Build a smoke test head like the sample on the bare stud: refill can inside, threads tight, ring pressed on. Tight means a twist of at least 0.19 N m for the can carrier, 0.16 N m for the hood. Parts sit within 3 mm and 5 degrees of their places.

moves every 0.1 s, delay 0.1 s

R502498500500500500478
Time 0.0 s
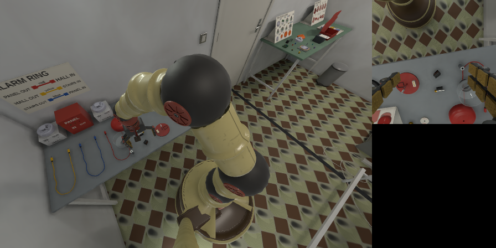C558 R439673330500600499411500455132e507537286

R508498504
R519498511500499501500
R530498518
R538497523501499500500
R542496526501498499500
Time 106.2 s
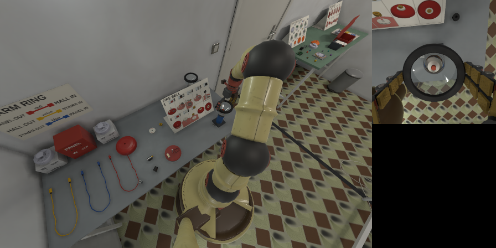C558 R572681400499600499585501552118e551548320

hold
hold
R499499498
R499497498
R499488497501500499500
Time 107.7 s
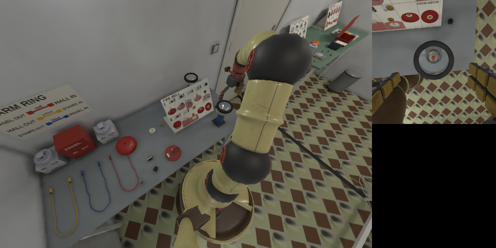C558 R572657400500600500585500552132e548540310

hold
hold
R499498498
hold
hold
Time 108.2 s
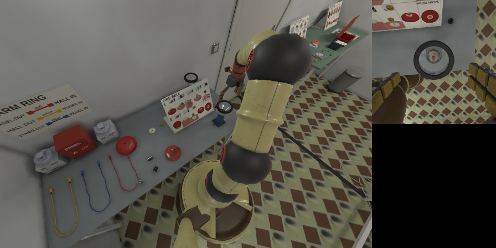C558 R572658400500600500585500552132e548540310

hold
hold
hold
hold
hold
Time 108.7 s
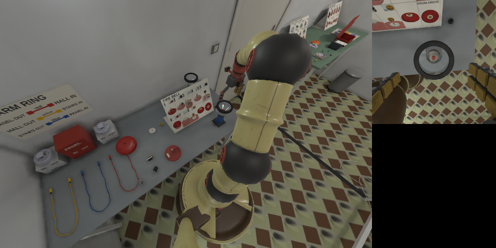C558 R572658400500600500585500552132e548540310

done
